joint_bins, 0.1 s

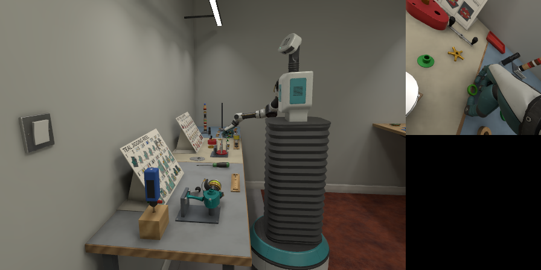R joints 6 50 70 63 -45 -21, 447 -586 798, 0 0 -100, 100 -1 0, 22, tips 17 21 106, 17 73 107, 6 44 75, -10 40 66, -21 39 60. Torso joints 390. Base. Camera 374 1580 1300, 14 -97 -21, -99 -14 -2

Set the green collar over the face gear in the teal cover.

128 128 128 128 128 128 59 128 128 128 128 128 128 128 128 128 128 128 128 128 128 128 128 128 128 128
